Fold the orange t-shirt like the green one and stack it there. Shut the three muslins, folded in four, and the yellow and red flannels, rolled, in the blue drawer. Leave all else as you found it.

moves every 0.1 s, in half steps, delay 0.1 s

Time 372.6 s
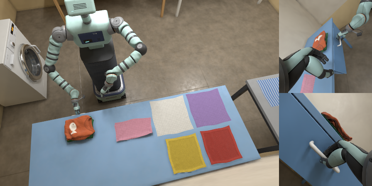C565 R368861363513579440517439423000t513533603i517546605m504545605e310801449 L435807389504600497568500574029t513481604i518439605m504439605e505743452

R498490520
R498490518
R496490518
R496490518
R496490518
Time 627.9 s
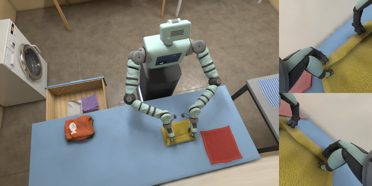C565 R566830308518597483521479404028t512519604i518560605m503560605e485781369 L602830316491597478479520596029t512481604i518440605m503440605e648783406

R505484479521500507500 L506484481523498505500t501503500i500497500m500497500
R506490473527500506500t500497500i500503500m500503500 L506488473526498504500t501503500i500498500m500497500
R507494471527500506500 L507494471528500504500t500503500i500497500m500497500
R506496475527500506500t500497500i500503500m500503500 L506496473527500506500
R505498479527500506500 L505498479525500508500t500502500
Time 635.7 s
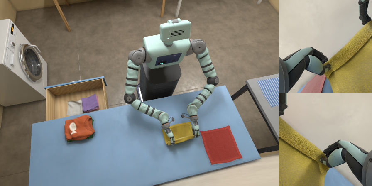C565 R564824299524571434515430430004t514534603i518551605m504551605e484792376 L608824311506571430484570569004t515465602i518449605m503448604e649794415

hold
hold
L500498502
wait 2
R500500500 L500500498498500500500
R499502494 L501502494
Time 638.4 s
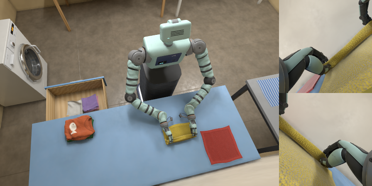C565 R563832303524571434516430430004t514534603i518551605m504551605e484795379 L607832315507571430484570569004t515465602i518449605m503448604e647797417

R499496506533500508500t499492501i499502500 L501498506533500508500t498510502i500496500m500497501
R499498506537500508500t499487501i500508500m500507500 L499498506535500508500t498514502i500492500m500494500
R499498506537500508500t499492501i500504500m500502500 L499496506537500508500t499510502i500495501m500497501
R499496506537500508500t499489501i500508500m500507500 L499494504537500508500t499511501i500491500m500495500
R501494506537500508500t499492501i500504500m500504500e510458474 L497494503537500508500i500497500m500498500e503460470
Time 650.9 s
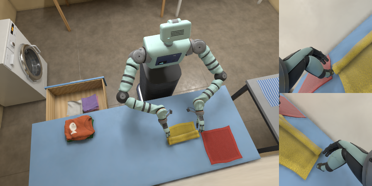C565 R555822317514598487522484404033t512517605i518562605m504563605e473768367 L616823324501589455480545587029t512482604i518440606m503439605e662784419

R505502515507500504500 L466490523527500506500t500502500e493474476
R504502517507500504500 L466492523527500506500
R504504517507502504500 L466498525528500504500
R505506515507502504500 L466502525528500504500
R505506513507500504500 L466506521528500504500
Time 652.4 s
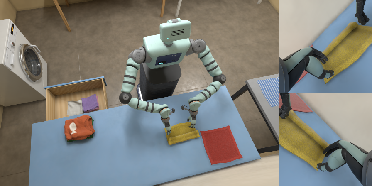C565 R559827323508600499522497403035t512515605i518563605m504563605e479769365 L603827334494600495478504597035t512484604i518437606m503437605e656779410

R522526495 L524526493
R515526497 L515526495
R508518500500500500500 L506518499
R502508502 L502508502
hold
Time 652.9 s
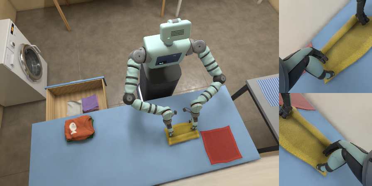C565 R563833322507600500522498403036t512515605i518563605m504563605e484772366 L607833333493600496478503598036t512485604i518436606m503436605e656781412

hold
hold
L500498502
R500500502 L498500502
R500504502 L498502502
R500504502t501500500 Lt501500500
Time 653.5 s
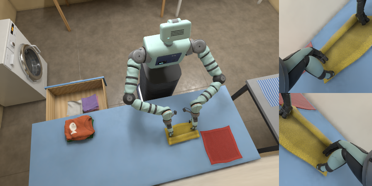C565 R563834322507600499522498403036t512515605i518563605m504563605e484773366 L606834333494600496478503598036t512485604i518436606m503436605e656781411

R500506502 L500502502
hold
Rt501503500i500498500m500498500 Lt501498500i500503500m500503500
Rt501507499i500496499 L500504500t501494499i500505499m500502499
Rt502514497i500491498m500496499 Lt501487498i500509498m500504499
Rt502519496i500488498m500494499 L500504502t502481496i500512497m500506499
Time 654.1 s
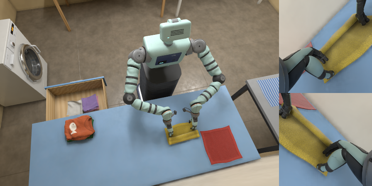C565 R563834322507600499522498403032t512517604i518561605m504562605e484773366 L606834333494600496478503598032t513483604i518439605m503438605e656781411

Rt501516496i500490498
Rt501511497i500492498m500495499 Lt501489497i500508498m500506499
Rt500507498i500494499m500495500 Lt500494498i500506499m500505499
L500502502t500496499m500505500
R500502502t500505499i499494499 L500502502t500496499i500505499
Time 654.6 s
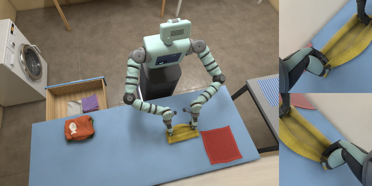C565 R563834322508600499522497403007t514533601i518551604m504555603e484773366 L606834333494600496478503598006t514466600i518450603m503444603e656782411

R500504502m500497500 Lt500495499m500504500
Rt500502500i500497499 L499504504t499497500i500503500
Rt500499501i500498500m500499501 Lt499501501i500502500m500502500
Rt500500501 L500504502t499500501m500503501
R497506503t501506498i500494498m500497500 Lt500494498i499506498m501505499
Rt501510497i500492498m500496500 Lt500492497i499507498
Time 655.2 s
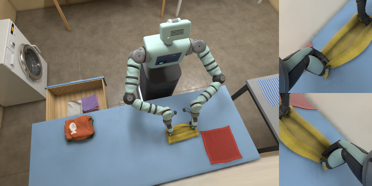C565 R563834322508600499522497403005t514533602i518550604m504552604e484773366 L606834333494600495478503598004t514466602i517451604m504447604e656782411

Lt500491497m500505499
Li500507498
Rt501510496i499491497m500496499
R500506502m500495499 Lt501492497i500508497m500505499
Lt501491497
R497504503 L500504502
Rt501511496i500491497
R498506502
Lm500505499
Ri499490497m500496499
hold
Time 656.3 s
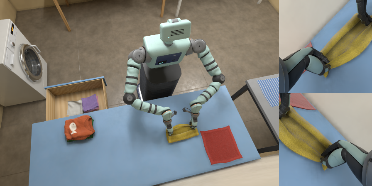C565 R563834322508600499522497403003t514533603i517549605m504550604e484773366 L606834333494600495478503598002t514465602i518452604m503449604e656782411

hold
Rt501512496
R497504505i500490496m500495499 L501502506
R495502513 L499500514502500500500
R493498521502502502500t501513495 L497496522i499509497
R491494529i499489496 L495494530504500501500
R490494535504500501500m500495498 L494492536t501490496m501505498
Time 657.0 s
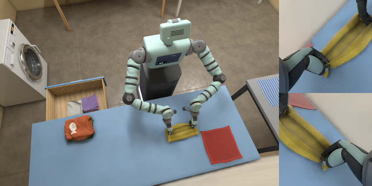C565 R562834325507600499521498402002t514534603i518549605m504549605e483773366 L606834337493600497478502598002t514466602i517452604m503449605e658782413

R490494537m500495498 L493492537502500498500
R490494537 L492496537i500509497
R492496537 L492496537502500500500
R492498535502500500500 L493496537
R492496535504500501500t501513495 L494496536504500501500m500505498
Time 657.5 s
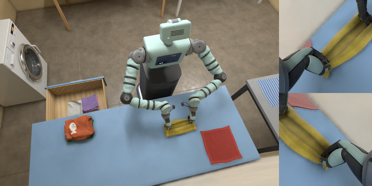C565 R560833335507600501522500402002t514534603i517549605m503548605e478774368 L604833347493600498478500598002t514466602i517452605m504450604e661783417

R493490531509500504500 L493492529508500502500
R495484521518500504500 L496484519518500504500t501489496
R499478506521500505500i499488496m500495498 L499476506523500505500
R500474490525500506500 L502472490526500504500i500509497
R503474478527500506500 L505474479526500504500
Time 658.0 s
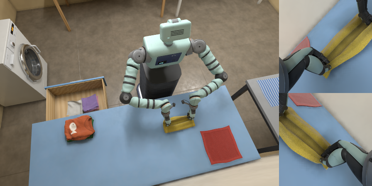C565 R559829339503598517521516404002t514534603i517548605m503548604e479770366 L603829350490598515478484596002t514466603i518452605m504451604e661779414

R506478473525500506500t501514494 L506478473525500506500t501488495i499510496
R506482473525500506500 L507482471527500506500
R507486471527500506500t501515494 L507486471527500506500
R507492471527500506500 L506492473527500506500
R505496470527500506500i500488495m501496498 L508498473527500506500t501487495
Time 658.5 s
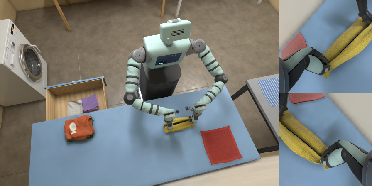C565 R561825331497590542519542411001t513533604i517548605m503547604e488765363 L604825343484591540480458589002t514466603i517453604m504451604e654773405

R505500470527500506500 L507502471527500506500
R504506472527500506500 L507506471527500506500
R503508476523500505500 L505508477524500503500m500505499
R502510484518500504500 L504508484518500502500
R502506492512500503500 L504504493512500503500
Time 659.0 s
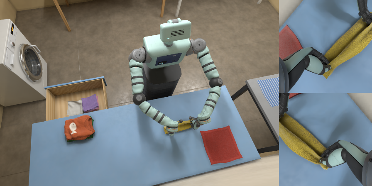C565 R562827324493577563517563424001t514533604i517547605m504547604e504766363 L606827336480577560483437576002t514467603i517453604m503452605e640770396

hold
L499498504
L499498504
hold
hold
R499492494492500498500 L501492494492498498500
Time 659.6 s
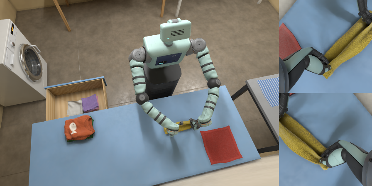C565 R562827324493576565516565426001t514533604i517547605m504546604e507766363 L606827336479576562484435574001t514467603i517453604m503452605e639770396

R502488484486500497500 L504490484486498497500
R502490482486500497500 L504492481486500497500
R502496482486500497500 L504494482486500497500
R501496488490500498500t500510496i500493497m500499499 L502496490490500498500t500491497i500506498m500502499
R498494498492500498500t500502499i500499499m500502500 L500494498492500498500t499500500i501500500m500499500
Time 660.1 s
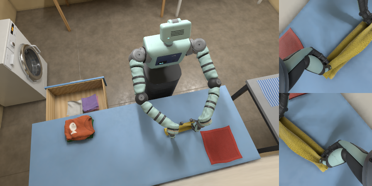C565 R563827319495583556518556419001t514533604i517547605m504547604e506765363 L607826331481583553482444581001t514467603i517453604m503452605e640770396

R498490500490500498500t499490500i500509500m500509501 L500490500490500498500t499511501i501490501m500491500
R500488502490500498500t499487501i500511500m500511501 L502488500490500498500t499513501i501489500m500491500
R499490504492500498500t499487501i500511500 L500490502492500498500t499513501i500489500m500492500
Rt500494500i500505500 Lt500506500i500496500
Rt500498500i500501500m500501500 Lm500499500
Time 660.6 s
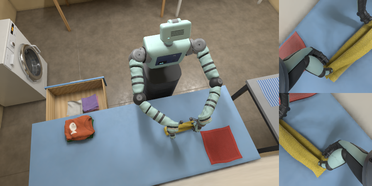C565 R563825318496587550519550415024t513521604i518558605m504558605e502764362 L607825330482587547481450585024t512479604i518442605m503442605e643770397

Lt500499500
hold
Rt500501500
R500494500498500500500t500498500i500502500m500502500 L502494502498500500500t500502500i500498500m500498500
R503484495486500497500 L503484497486500497500
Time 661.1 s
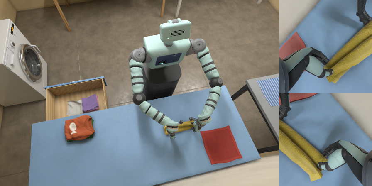C565 R563825318496587550519550415025t513521604i518558605m504558605e502764362 L607825330482587547481451585024t512479604i518442605m503442605e643770397

R504474491475500494500t500496500i500504500m500504500 L502474490475500494500t500504500i500496500m500497500
R502468492471500493500e468482495 L502468492471500493500t500504500i500496500m500497500
R501466496469500493500t500497500i500503500m500503500 L501468496469500493500m500497500
R499468506469500493500t500496500i500504500m500504500 L499470506469500493500t500504500i500496500m500496500
R497474514473498494500 L497476514473500494500
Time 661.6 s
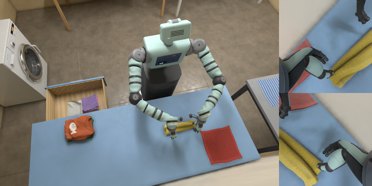C565 R564819315501596527521526406033t513517604i518563605m504562605e492760361 L608819327488596524479474594033t512484604i518437605m503438605e652769402

R497486512484498496500 L497484512484500498500
R497494505494500499500 L499494506
L500498502500500500500
hold
R501498504t500502500i500498500m500498500 Lt501498500i500502500m500502500
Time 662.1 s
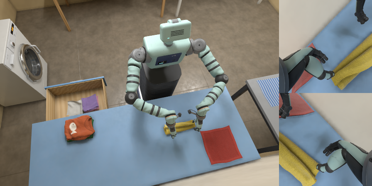C565 R564816316503599517522516404039t513514604i518565605m504565605e489760361 L608817328490598514478484596038t512486604i518435605m503435605e654769404

R499502512498500500500t500506500i500497500m500499500 L496500507496500499500t501494500i500503500e502498500
R495506521494500499500t500503500i500498500m500498500 L495504511494500499500t500497500i500502500m500502500
R494512527490500498500 L496512516490500498500t500499500
R493518531488502497500t500505499i500497500m500497500 L496518519488500497500t500495499i500504499m500502499
R495526532490502498500t500502500i500498500 L493522521488500497500t500498500i500502500m500502500
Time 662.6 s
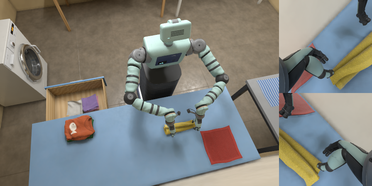C565 R563819321504599511522510403033t513518604i518563605m504563605e485762362 L607819330491599508478490597033t513482604i518437605m503437605e656771406

R496530528490500498500t500502500i500496500m500495500 L494526517490500498500i500501500m500501500
R495534521490500498500i500499500m500499500 L496532516492500498500t500494499i500503500m500502500
R494532515492500498500t501507499i500496500m500498500 L497532514492500498500t500501500i500501500m500501500
R497526512t500501500i500500501 L498526510494500499500t500495499i500504500m500502500
R498518508498500500500t500506499i500496499m500497499 L498518508496500499500t500502501i500501501
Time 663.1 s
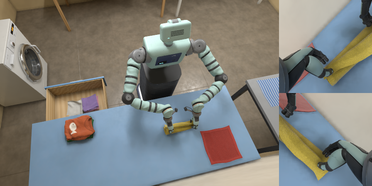C565 R562828326506600503522502402024t513522604i518559605m504560605e482769365 L606828334493600500478499598025t513478604i518441605m503440605e657778410

R499508504498500500500t500497501i500501500m499500500 Lt500497500i500502500
Rt500503500i500497499m500499500 L499500504t501491498i500506498m500503499
Rt500506499i500495500m500498500 Lt500503501i500499500m500501501
Ri500495499 Li500498501
Rt500503500i500498500 Lt499509502m500500501
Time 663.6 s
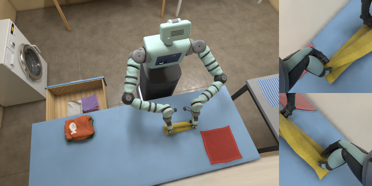C565 R562830327507600502522501402017t513526604i518555605m504557605e482770365 L606829334493600499478500598019t513475604i518444605m503442605e657778411

Lt499506501i500499500
Rt500498500m500499500 Lt500504500
Lt500503500
Rt500499500 L500498502t500501500
R498500502t500498500i500501500 L500502502
R498504502498498500500t500497501i500502501m500501501 L500506502t500497500i500502500m500502500
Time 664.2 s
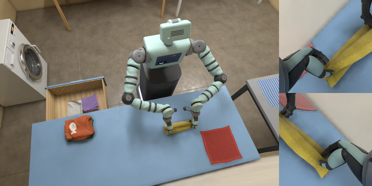C565 R562830327507600502522501402016t513527603i518554605m504556605e482770365 L606830334493600499478500598027t513482605i518442605m503442606e657779411

R499504504t500497501m500500501 L499504504t500495499m500502499
Rt500500501i500499500m500498500 L499502504t501489498i500505499m500504499
Rt500503499m500499499 L499500504t502483495i500509497m500506498
R500498502t501510497i500493498m500496498 L499498504t502483495i499510497m500506498
R499498504t501516495i500489497m500494498 L499498504t501487496i499508498
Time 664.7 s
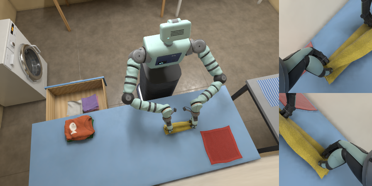C565 R562831327507600502522500403017t513526604i518554605m504555605e482771365 L606831335493600499478500598009t514470602i518449603m503447604e657779411

Rt501515495 L499498506m500503499
Lt500493498i500505499m500503500
R497498503t501510497i499494498m500496499 L499496506t500493498i500506499m500503500
Lt500492497i500507498m500503500
Rm500496499 L499498504t501491497i500508498m501504499
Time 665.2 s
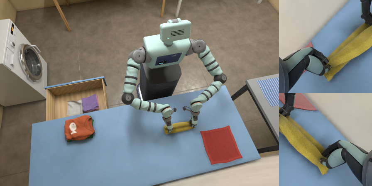C565 R562832327507600502522500403004t514533602i518548604m504552604e482771365 L606831336493600499478500598002t514466602i517451604m503451604e657779411

Rt501511496i500493498m500496499 L499498504
Rm500495499 Lt501490496
Ri500492498 Li500508497m500504499
R500496502i499492497 Lt500489496
R499490504t501512495i499491497m500495498 L499492504
R499484506 L499484506m500504499
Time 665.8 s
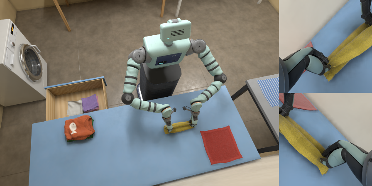C565 R562831327507600502522500403003t514533603i517548604m503550605e482770365 L606831336493600499478500598001t514466602i518452604m504452604e658779411

R498478508 L498478510i499509497
R498474510 L497474512t500489496
R497472512t501513495e497482495 L497474514
R497474512 L496478516t500488495m500504498
R498484508m501495498 L497486512
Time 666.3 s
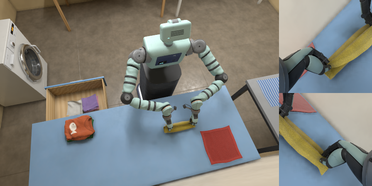C565 R561825329507600501522500403003t514533603i517548604m503550604e480767364 L605825339494600499478500598001t514466603i517452604m504453604e660777412

Li500510496
hold
hold
hold
R499496504 Lt500488495
R498494510504500501500 L498494510504500501500
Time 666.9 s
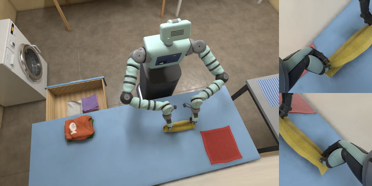C565 R561825330507600502522500403002t514533603i517548604m504549604e480766364 L605824340493600499478500598001t514466603i518452604m503453604e660777412

R496490519508502502500 L496490519508500502500
R493486529512502503500 L491488529512500503500
R492484537514500503500 L492486537514500503500
R491488539514500503500 L491488541514500503500e510484500
R492494537514500503500 L490494543514500503500
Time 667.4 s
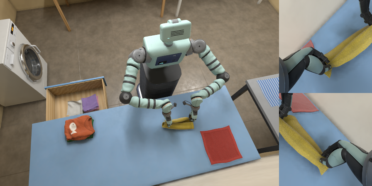C565 R559822338504599512521511403002t514533603i517548604m504549604e478764364 L603822348491599509478489597001t515466603i518452604m503453604e662774412

R492498535512500503500 L490496543512500503500
R492498533512500503500 L490498543510500502500
R494498534510500502500 L490500543510500502500i499509497
R492500533508500502500 L490502543510502502500
R493506531508500502500i500491497 L491504541508502502500m500504499
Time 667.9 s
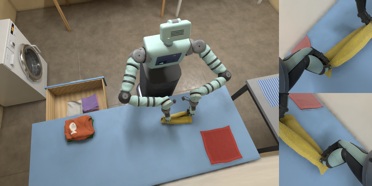C565 R557822347502598521521520404002t514533603i517547604m504549604e477763364 L600823360489598518479479596001t514466603i518452605m503453604e664773414

R494510525506500501500 L492510535506500501500t500487495
R497522512498500500500 L496522518498500500500
R501532496488500497500t501514495 L500532498488500497500i499510496m500504498
R503532488479500495500 L503532488479500495500
R503526486471500493500 L503528488471500493500
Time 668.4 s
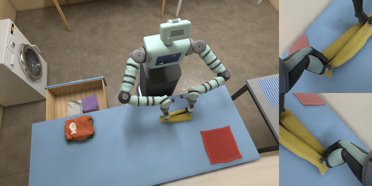C565 R557829348504599515521514403002t514533603i518547605m504549604e476768366 L600830362490599512479486597000t514466603i517452605m503454604e664779417

R501520488467500492500t501514494m500495498 L502518490467500492500
R502512492467500492500i499490496 L500510490467500492500
R501506494473500494500e500520508 L500506492475500494500
R501506494479500495500 L501504494478500497500
R499506496477500495500t500509497i500494497m500497499 L503504497477500495500t500492497i500507497m501502499
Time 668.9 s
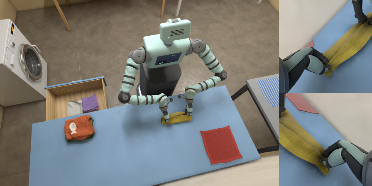C565 R558832345510599489522487403002t514534603i517548605m504549604e475775369 L600833359496599485479513597000t514466603i517452605m503454604e664786423

R498506498475500494500t499500500i500500499m500501500 L502502498475498494500t499500500i500501499m501498500
R501506496t499491501i500506500m500505500 L500502498t498509501i500494500m501492501
R501504494502502500500t499491502i500504501m500503501 L501502494502500500500t498508502i500497501m500495501
R500504492509502504500t499485502i500508501m500507501 L502502492510500502500t498515502i500492501m500490501
R500504492510500502500m500504501 L502502492510500502500t498513502i500497500m500497500
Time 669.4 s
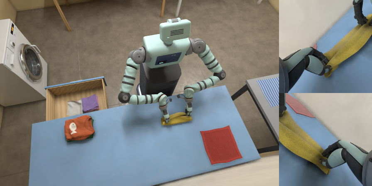C565 R558832344511597481521479405010t514531603i518553605m504553605e475777370 L601833357497597478479521595010t514469603i518447606m504447605e663788424

R502504492508500502500t498482502i500508500m500508500 L501502494508500502500t498518501i500494500m500493500
R499504494508500502500t498485502i500502500m499504500 L501502494508500502500t498515502i500500499m500499500e501488488
R499504496506500501500t499480501i500505500m499509500 L503504495t498520501i500494500m500494500
R499504496506500501500t498483501i500501500m499506500 L503504497506500499500i500498500m500498500
R501504496t498479500i500506500m500510500 L501504496506500499500t498522500i500493500m500494500
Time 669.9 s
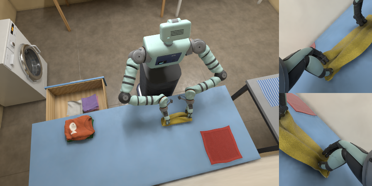C565 R558832342511599487521485403030t514519604i518560606m503562605e476775369 L601832355496599483478516596027t513480604i518441605m504440605e663785421

R501504494504500501500t498483500i500503500m500504500 L501506496506500501500t498518500i500497500m500498500
R499506496503500503500t498480499i500506500m501504500e505492495 L502506498t499521499i500493500m500494500
R498506498503500503500t499482499i500505500 L502506498504500501500t499519499i500496500
R500504498t498482498i500505500m500502500 L500506498t499521499i500494500m500494500
R501506496502500500500t498483498i500506500m500504500 L500506498502500500500t498519499i500494500m500494500
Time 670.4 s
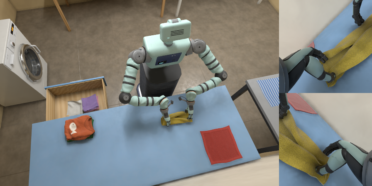C565 R559832340509599490521488403051t513504604i518567606m504568605e477773367 L601832354495599487478512597047t513494603i518434605m504434605e663784420

R499506496502500500500 L500506498502500500500t498516498m500495500
R498504498502500500500t499489498i500506499m500505500 L501508496502500498500t499515498i500494500m500494500
R498504498502500500500t499492499i500504500 L503508497t499511498
R499502496t499500501i500502500 L502506498500500500500t499503500
R500494500498500500500t500508502 L500498502498500500500t499493501
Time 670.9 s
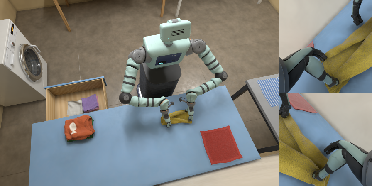C565 R559833339509599492521491403067t513494603i518574605m503574605e477773367 L602833352495599489478509597067t513506603i518427605m503426605e663783419

R499488504496500499500t500510502i500498500m500499500 L499490504494500499500t499491501i500501500m500501500
R497482505498500500500i500499500 L501484506498500500500t500491501i500501500
R498480508504500501500t500507500i500497500m500497500 L500480508504500501500t500492501i500503500m500503500
R498482508508500502500t500505500 L498482510508500502500t500493501
R498486510512500503500t500505500 L498486510512500503500t500492501i500504500m500502500
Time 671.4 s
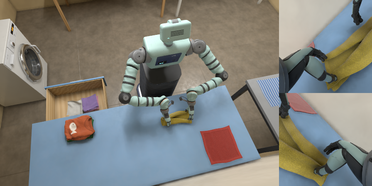C565 R559829340508599494521493403054t513505604i518572605m503571605e477771367 L602829354494599491478507597054t513495605i518429605m504428605e664782419

R498490508t500505500i500497500m500498500 L498490508t500486499i500509499m500505499
Rt500502500i500499500m500499500 Lt500502500i500501500m500501500
Lt500502499i500498500
Ri500501500m500501500 Lm500498500
R500498502502500500500t499503500i500498500m500498500 Lt500497500i500502500m500503500
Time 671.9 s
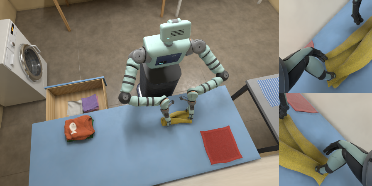C565 R559828341508600498521496402049t513508604i518570605m503570605e477770366 L601828355494600495478504598048t513491604i518431605m504430605e664781418

R499498504506500501500t500505500i500497500 L497498503t500497500m500502500
R501498506508498502500t500502500i500498500 L496500507t500492500i500507500m500503500
R499498506506498501500t500502500i500499500 L496500509t500496500i500504500m500504500
R499496506t500507500i500495500m500497500 L498498508498500498500t500497500i500502500m500502500
R498498508t500504500m500495500 L498498508t500492499i500505499m500504499
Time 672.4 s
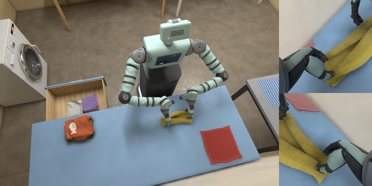C565 R559828342507600503522501403042t513512604i518567605m503568605e477769366 L601829356494600494478504598037t513485604i518436605m504435605e664781419

R498500508502500500500t500504500i500495500m500495500 L498498508502500500500t500496500i500505500m500504500
R499500506504500501500t500504500i500495500m500495500 L499500506506500501500t500496500m500505500
R499500506506500501500i500495500m500495500 L499502506510500502500t500497501i500503501
R499504506506500501500t500504500i500495500m500495500 L497504505516500504500i500503500m500505500
R499506506506500501500t500504500i500494500m500495500 L497506503519500504500t499496500i500504500m500505500e495486485
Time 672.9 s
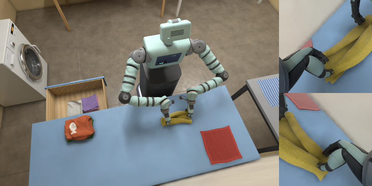C565 R558829343506600507522505403028t513518604i518559605m504560605e477769366 L600830357493600502478496598025t513479605i518442606m504440605e663781418

R497508505t500504500m500495500 L499510504521500505500t499496500
R499508506t500504500 L501510504519500504500t500497499m499500500
R499508506496500499500t500504499i500497499 L499510504516500504500t501492498i500505499m500501500
R499508504494500499500t500507498i500495498m500498499 L500508502512500503500t500502500i500498500m500499500
R499506506496500499500t500504499i500497499m500499499 L499502504504500501500t500504500
